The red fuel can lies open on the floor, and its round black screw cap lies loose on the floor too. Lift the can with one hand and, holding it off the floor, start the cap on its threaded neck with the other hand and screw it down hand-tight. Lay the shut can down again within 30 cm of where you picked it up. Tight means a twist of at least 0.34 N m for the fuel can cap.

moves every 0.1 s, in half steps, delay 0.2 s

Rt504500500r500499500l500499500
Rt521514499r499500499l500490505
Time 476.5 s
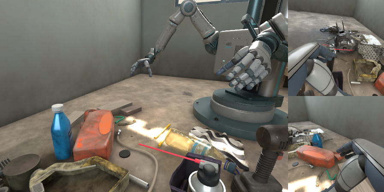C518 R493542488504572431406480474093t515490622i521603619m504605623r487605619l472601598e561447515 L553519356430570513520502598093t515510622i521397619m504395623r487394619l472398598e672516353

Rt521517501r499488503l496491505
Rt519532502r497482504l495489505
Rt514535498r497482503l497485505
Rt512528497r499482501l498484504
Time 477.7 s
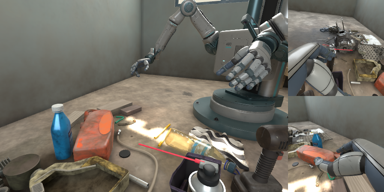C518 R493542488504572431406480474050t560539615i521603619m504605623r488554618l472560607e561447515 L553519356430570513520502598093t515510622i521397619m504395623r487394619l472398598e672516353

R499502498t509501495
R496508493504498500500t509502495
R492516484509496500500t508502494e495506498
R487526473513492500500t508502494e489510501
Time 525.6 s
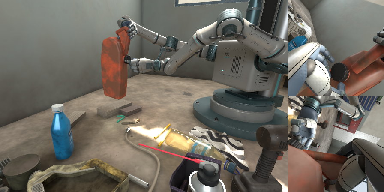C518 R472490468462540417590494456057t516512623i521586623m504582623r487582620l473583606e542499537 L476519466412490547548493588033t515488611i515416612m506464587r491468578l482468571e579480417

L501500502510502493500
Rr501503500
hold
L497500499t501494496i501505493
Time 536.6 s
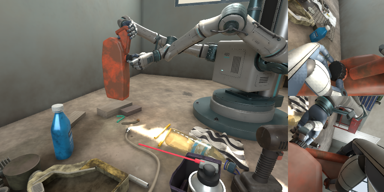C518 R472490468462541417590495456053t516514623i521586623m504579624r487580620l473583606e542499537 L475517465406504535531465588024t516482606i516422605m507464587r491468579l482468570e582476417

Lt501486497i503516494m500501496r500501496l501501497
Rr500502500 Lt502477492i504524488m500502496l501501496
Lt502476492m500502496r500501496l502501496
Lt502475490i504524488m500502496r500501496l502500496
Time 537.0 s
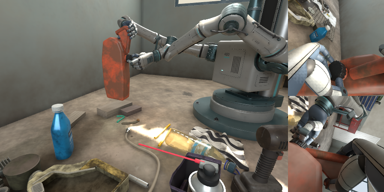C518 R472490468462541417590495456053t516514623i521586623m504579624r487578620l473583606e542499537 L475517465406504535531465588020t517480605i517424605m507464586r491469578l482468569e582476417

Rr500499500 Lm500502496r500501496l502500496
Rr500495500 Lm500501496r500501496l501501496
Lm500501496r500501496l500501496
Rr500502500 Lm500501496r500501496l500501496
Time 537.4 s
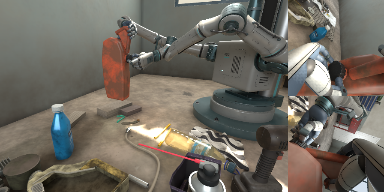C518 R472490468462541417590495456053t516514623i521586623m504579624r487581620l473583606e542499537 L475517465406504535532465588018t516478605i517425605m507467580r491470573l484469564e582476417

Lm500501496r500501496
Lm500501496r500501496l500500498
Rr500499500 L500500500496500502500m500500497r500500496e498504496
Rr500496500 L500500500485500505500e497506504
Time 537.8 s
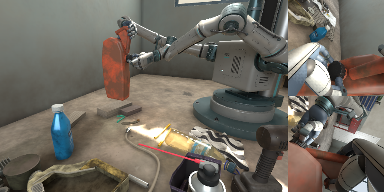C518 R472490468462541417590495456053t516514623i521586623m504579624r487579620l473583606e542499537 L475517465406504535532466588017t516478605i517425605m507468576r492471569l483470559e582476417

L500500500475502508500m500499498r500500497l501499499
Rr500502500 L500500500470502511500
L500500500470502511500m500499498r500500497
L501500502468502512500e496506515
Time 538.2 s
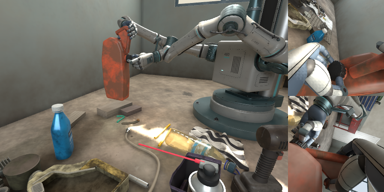C518 R472490468462541417590495456053t516514623i521586623m504579624r487579620l473583606e542499537 L475517465406504535532473591017t518478605i517425605m507468573r492472566l483470557e581477418

Rm500493499r500499500 L501498502472500512500e494512505
Rr500496499 L501498502484500508500
L501498502493500504500
Rr500502500
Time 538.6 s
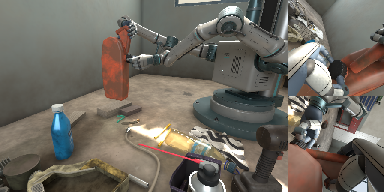C518 R472490468462540417590495456053t515515623i521586623m504579624r487581620l473583606e542499537 L475518465406504535535497594017t521478606i516424605m507467571r492472565l484469556e581478421

Lt496477490i505525487m500500499l500500501
L501496502496502502500
Rr500499500 L501496502488502504500e496506497
Rr500496500 L501498502485500505500
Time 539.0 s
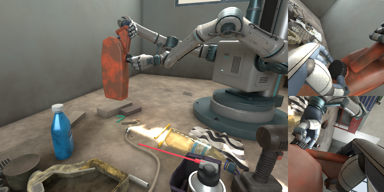C518 R472490468462540417590495456052t515515623i521586623m504579624r487579619l473583606e542499537 L475518465406504534535500594017t521478606i516424605m507467570r492472565l484469556e581478421

hold
Rt501536489m500494499r500502500
Lt495477490
hold
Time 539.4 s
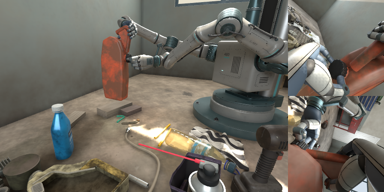C518 R472490468462540417590495456052t515515623i521586623m504578624r487578619l473583606e543499537 L475518465406504534535505594017t521478606i516424605m507467570r492472565l483469556e580479421

Rr500499500 L500496504500502500500t497484494i503518492
Rr500496500 L500496504513500496500t499496499i501504499r500500499l500500501e499502489
L502496504525500492500t500501500i500498500r500500501l501500500
Rt502536489r500502500 L501496502530498489500t500503501i500497501r500500499l501500500
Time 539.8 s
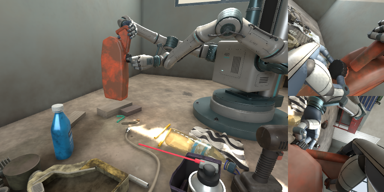C518 R472490468462540417590495456052t515515623i522586623m504578623r487581619l473583606e542499537 L475518465406504535535504594017t521478606i516424605m507467570r492472565l483469556e580479420

L506496499525498492500t499507502i498495505m500500502r500500501l500500502
L527496491515500495500t496514509i499492513m500499508r500499506l500501505
Rr500499500 L549496478505498497500t495511508i499492511m500499511l499500506e518474464
Rr500495500 L558486455505492497500t496506505i500496504m500498511l499499510e526466454
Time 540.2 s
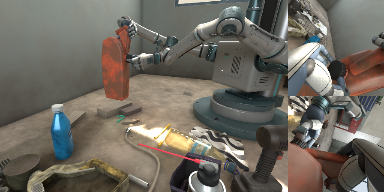C518 R472490468462541417590495456052t515515623i521586623m504578624r487580619l473583606e542499537 L475517465406504535534484593023t520481607i516420607m507467570r492472565l484469556e580478417

L552480438510486497500t498501501i500500499m500497508r500499503e530466449
Rr500502500 L535472422514480497500m500498506r499499503l500500505e531470451
R500498496501504502500 L522472415517476494500r499499503l500500504e529476454
R495496480500516500500 L521468411521474492500m499499502r499499503l500499504e530478454
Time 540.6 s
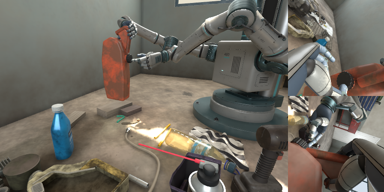C518 R472490468462541417590495456052t516515623i521586623m504578623r487578619l473583606e542499537 L486515456405504530528477593037t516492614i515414616m507465583r492470572l482469565e585472408

R490494467500526500500 L524470414521474494500r500499503l500499502e531482455
R488496459503532501500r500496500 L528472417523474493500m500499501r500499502l501499502e534484456
R488494457503534501500 L531474420522474491500t499500500e537484457
R488492457501536502500t500536488r500498500 L538476423522474491500e541484457
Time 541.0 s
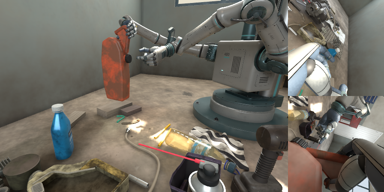C518 R470490464454541421585494447052t516515623i521586623m504578624r487581619l473583606e543500540 L491509437401505513510462592037t516491614i515414615m506464586r491469577l481468569e592467397

R488494457500536500500r500503500 L541478426522476491500e544486458
R488492457500534500500 L545480429525478492500e547488456
R487494455501534502500 L549482433525478492500e550490457
R487496455501534502500r500499500 L556484437526478489500e553492458
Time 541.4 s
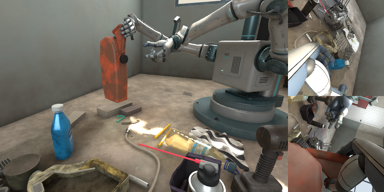C518 R467489455436543436568494427052t516515623i521586623m504578624r487579620l473583606e545499545 L499504419401511496491447584038t515491614i515414615m507463587r491468578l482468570e601464388

R488500453501536502500r500496500 L559484439526480489500e555496457
R487502451501536502500 L561486443527482491500
R484504450500534500500r500502500 L564488448529482490500
R483508448500534500500 L568490453528484488500
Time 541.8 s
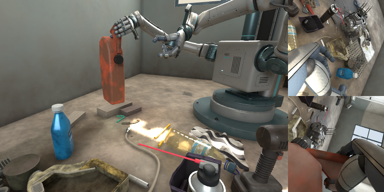C518 R463490446422543455548494412052t516515623i521586623m504578624r487580620l473583606e546495544 L510501405403520485475433570038t515491614i515414615m507463587r491468578l482468570e612462378

R485512447503534501500 L573490457528486488500
R484516445503534501500r500499500 L575492463530488489500
R481520445500534500500r500496500 L568492471527490491500
R480526443500536500500 L539496485515494495500e531518478
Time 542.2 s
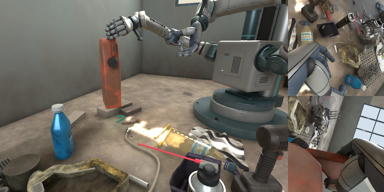C518 R459492436414544476524494403052t516515623i521586623m504578623r487581620l473583606e547485536 L525500394407532479462422550038t515491614i515414615m507463587r491468578l482468570e626463368

R479530444503536501500r500502500e523452390 L511500495505498497500
R477534440503536501500e518480384
R475538441503536501500e513508382 L500498500
R476536438503534501500t500536489r500499500e510534381
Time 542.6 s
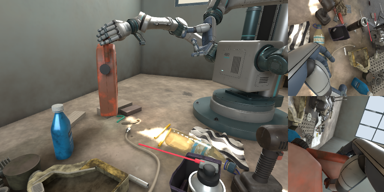C518 R455498426411545496502494400052t516515623i521586623m504578623r487578620l473583606e550473516 L534499390410538480457418538038t515491614i515414615m507463587r491468578l482468570e634467363

R476536443503534501500r500496500
R481528453501528502500
R488520466501520502500r500502500
R494506483
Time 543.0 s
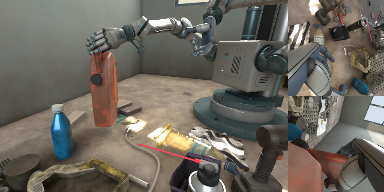C518 R449507414413546518477495403052t516515623i521586623m504578623r487581620l473583606e552480492 L534499390410539480457418538038t515491614i515414615m507463587r491468578l482468570e634467363

R500500496503504501500 L500500500
Rr500499500
Rr500496500
hold
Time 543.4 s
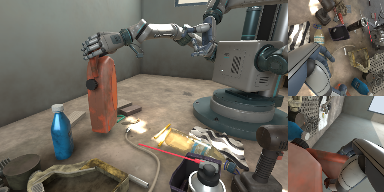C518 R447511408416546528466495406052t516515623i521586623m504578623r487581620l473583606e552488482 L534499390410539480457418538038t515491614i515414615m507463587r491468578l482468570e634467363

Rr500502500
R500496500
R500496500502500499500
Rr500499500
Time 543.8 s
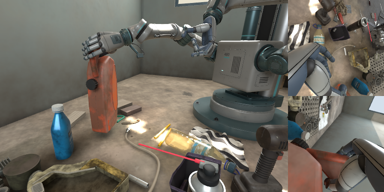C518 R447511408416545529465495406052t516515623i521586623m504578623r487578620l473583606e553488482 L534499390410538480457418538038t515491614i515414615m507463587r491468578l482468570e634467363

R501496502r500496499
hold
Rt500536488r500502500
R496512509498504496500
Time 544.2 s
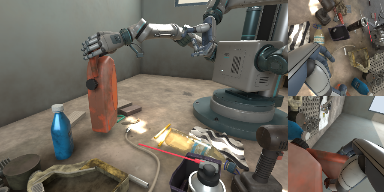C518 R447511408416546529465495406052t516515623i521586623m504578623r487580619l473583606e553488482 L534499390410538480457418538038t515491614i515414615m507463587r491468578l482468570e634467363

R487530522494508492500
R471526546487514488500r500499500
R459502565481520489500r500495500
R452490580479524488500
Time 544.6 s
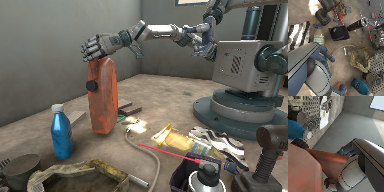C518 R445514411418549530462494408052t515515623i521586623m504578623r487581619l473583606e552489482 L534499390410538480457418538038t515491614i515414615m507463587r491468578l482468570e634467363

R452492584478526487500r500502500
R455494585479526488500
R458498586479524488500
R461506588478524487500
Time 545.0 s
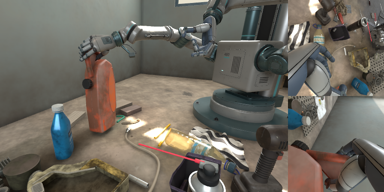C518 R436515427428560534447484417052t514515623i522586623m504578623r487578619l473583606e549491487 L534499390410538480457418538038t515491614i515414615m507463587r491468578l482468570e634467363

R463510592478524487500t504535489r500496500
R470512589478522487500
R478518585478522487500t506535489r500498500
R486530574477522485500t506539487i499475498m500487498r501494499l500497501e487502549
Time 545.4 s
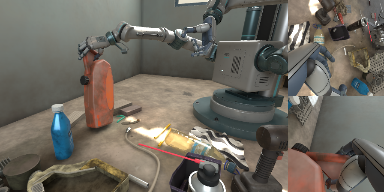C518 R428516446440572535431476432051t512516623i522586623m504578623r487581619l473583606e545493493 L534499390410538480457418538038t515491614i515414615m507463587r491468578l482468570e634467363

R496540560477522485500t507541485i499473497r501494499l500492502e489498550
R506548544477522485500t507539485i499473496m501488498
R517556525477520485500t511538486i499474496m501492499r500495500l500499500
R525570505474518484500t514537486m500496500l501498500
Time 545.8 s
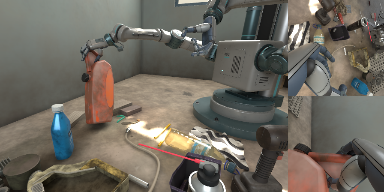C518 R425520462453583529419472449042t510520622i522581623m504573623r488575619l472580607e543492503 L534499390410538480457418538038t515491614i515414615m507463587r491468578l482468570e634467363

R529586490473518482500t513537485i499479497m500493497r500496500
R531606473472516480500t515536485l503498500
R530620458471516481500l503495501
R523586462471518487500
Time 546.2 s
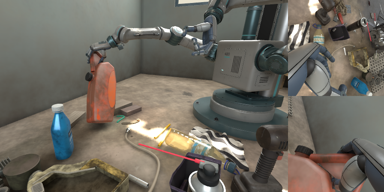C518 R429525468464591519410471468034t502523620i521577623m504568622r488573619l470579607e543488511 L535498390410538480457418538038t515491614i515414615m507463587r491468578l482468570e634467363

R522562458470518488500t505533486i498484497m500501500r500497500l501495501
R519578453469516487500
R513580455470514488500t503533486r500501500l502497500
R511584459470512488500t502532486i499486498m500499500r500504501l503496500e490550485
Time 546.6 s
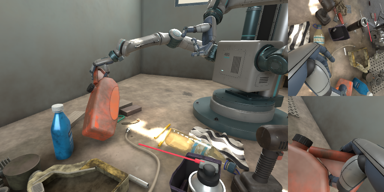C518 R435547458477597502404477484027t512525620i522573622m504563620r488569619l471577607e542492509 L534499390410538480457418538038t515491614i515414615m507463587r491468578l482468570e634467363

R510588462470512488500e494556487
R510592470469512491500t501532486m500499500r500497499l504498500e494554492
R510594479467510492500t500531487r501493498
R509588491470506495500
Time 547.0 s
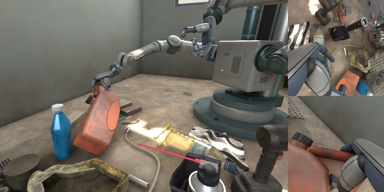C518 R438565449484597482401484499026t511526620i521572622m504564620r488572620l470576607e540502505 L534499390410538480457418538038t515491614i515414615m507463587r491468578l482468570e634467363

R508580503475504495500t499531486r500497500l503496500
R503564505483504497500t499532486i500489498r500500501l504495501
R499560503492502497500
R496552497t507532486i499487497m500498499r500499500l502498500
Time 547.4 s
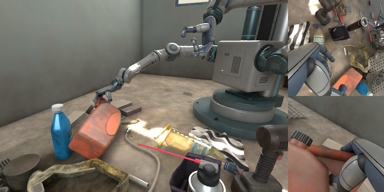C518 R439582445487591461401489507026t511526620i521570622m504563620r488568618l470577607e539512506 L534499390410538480457418538038t515491614i515414615m507463587r491468578l482468570e634467363

R496558500504500498500
R499552498
R499532498t501529488r500499500
hold
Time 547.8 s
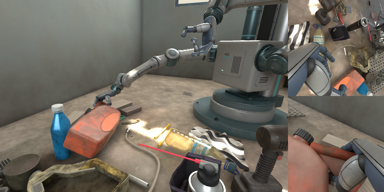C518 R438588446489589457401493509024t516528619i521571621m504563620r488570619l470576607e540521505 L535499390410538480457418538038t515491614i515414615m507463587r491468578l482468570e634467363

hold
R503522492501498506500t499524491i500487499
R505528488499496507500t499511497i500494500m500499500l501499500
R508526489t500499500i500500499m500501500r500501500l500501500
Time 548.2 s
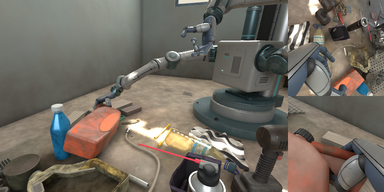C518 R438592446490590457401494509022t520529618i521571621m504563619r487570619l471575608e540524503 L534499390410538480457418538038t515491614i515414615m507463587r491468578l482468570e634467363

Rt500497500i500500499m500503500r500503500l500503500
R502510499t500496501i500503500m500505500r500505500l500504499
R501502502t499485503i500510502m500515502r500514500l501510498
R501498502t498471504i500524499m500529503r500531499l501523492
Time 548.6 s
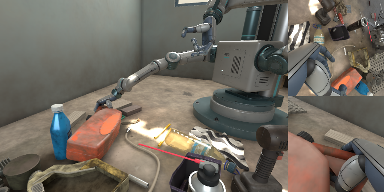C518 R440595444490589456401493508027t519527617i521574621m504565620r487571619l470576608e541525503 L534499390410538480457418538038t515491614i515414615m507463587r491468578l482468570e634467363

R502498504t497458501i500532495m500531504r500531500l502524490
R506502504t499463499i500520496m500524501r501520500
Rt501468496i500507498m500513500l501506496
R509506500t506475494m500506499l500501500
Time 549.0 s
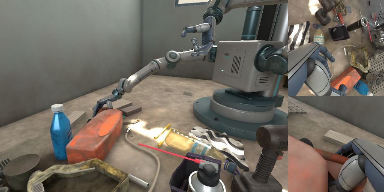C518 R440595445488589457401491508070t514509622i521597621m504591623r487599620l471596601e540523504 L534499390410538480457418538038t515491614i515414615m507463587r491468578l482468570e634467363

R510508502t509478494
R510508502t512479494l500499501
R510512502t515480494m500501500
R512512501t517481494
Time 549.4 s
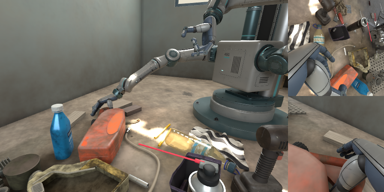C518 R440594446487590458401489508093t506492622i521604619m504604623r488606619l472602598e540520504 L534499390410538480457418538038t515491614i515414615m507463587r491468578l482468570e634467363

R513510500t518482494
R513494507t519482494
R513474513t520482493e495456531
R515442526t520484494
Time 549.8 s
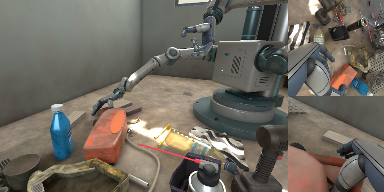C518 R441594447487590459401489507093t508490622i521604619m504605623r488606619l472601598e539517505 L534499390410538480457418538038t515491614i515414615m507463587r491468578l482468570e634467363

R521416537t521490495
R527400540t519498498
R534404537t511505500
R540406536t497511504e528410560
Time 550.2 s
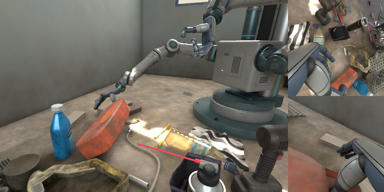C518 R444583452487590458401489507093t521474617i521604619m504605623r488606619l472601598e539503511 L534499390410538480457418538038t515491614i515414615m507463587r491468578l482468570e634467363

R538412532t489513505
R525444519t488511505
R511480508t490507502
Rt494503501
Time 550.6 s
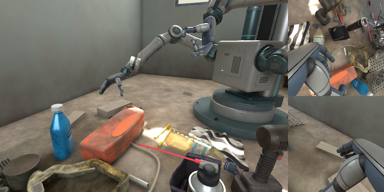C518 R451563460487589457401490508093t525483619i521604619m504605623r488606619l472601598e545483522 L534499390410538480457418538038t515491614i515414615m507463587r491468578l482468570e634467363

hold
hold
hold
R526508494502506499500e508484494
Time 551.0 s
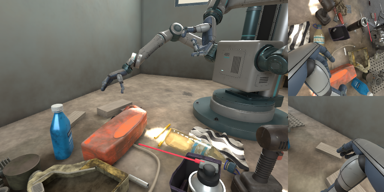C518 R453561461488589457401490508093t515490622i521604619m504605623r488606619l472601598e546481524 L534499390410538480457418538038t515491614i515414615m507463587r491468578l482468570e634467363

R552516488504514500500e513476496
R564516484507518501500
R575520480506522499500
R589522478506524499500
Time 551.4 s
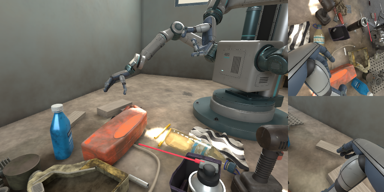C518 R458563460486590459401490512093t515490622i521604619m504605623r488606619l472601598e547479523 L534499390410538480457418538038t515491614i515414615m507463587r491468578l482468570e634467363

R594526478509524500500
R586524480509524500500
R570522483506518499500
R547514488504514498500
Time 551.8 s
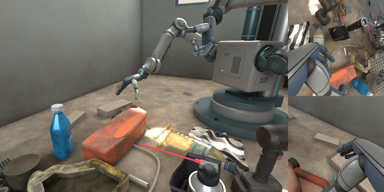C518 R475567455479592467405489528093t515490622i521604619m504605623r488606619l472601598e550474520 L534499390410538480457418538038t515491614i515414615m507463587r491468578l482468570e634467363

R526510494504508498500
R510504497
hold
hold
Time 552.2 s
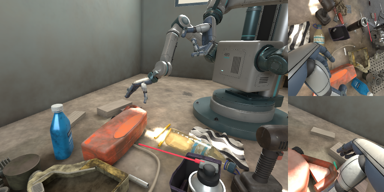C518 R486571453476593473408487538093t515490622i521604619m504605623r488606619l472601598e552471512 L534499390410538480457418538038t515491614i515414615m507463587r491468578l482468570e634467363

hold
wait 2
R497502499
hold
hold
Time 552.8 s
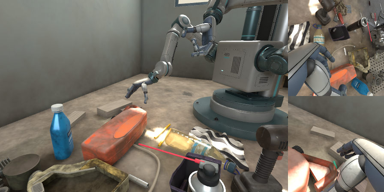C518 R486571453476593473408488538093t515490622i521604619m504605623r488606619l472601598e552471512 L534499390410538480457418538038t515491614i515414615m507463587r491468578l482468570e634467363

hold
R491530496499502494500
R484558490496504488500
R485566487497504490500e473548482
R489552487
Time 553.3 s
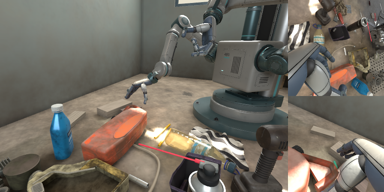C518 R486571453477593473408488538093t515490622i521604619m504605623r488606619l472601598e551473511 L534499390410538480457418538038t515491614i515414615m507463587r491468578l482468570e634467363

R494540487
R496528491
R496516496
hold
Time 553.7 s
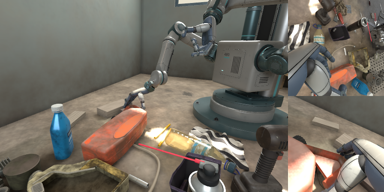C518 R483584450482594472409494540093t515490622i521604619m504605623r488606619l472601598e546482507 L534499390410538480457418538038t515491614i515414615m507463587r491468578l482468570e634467363

hold
hold
R500500500t500506500i500495502m500495500r500495500l500497502
hold
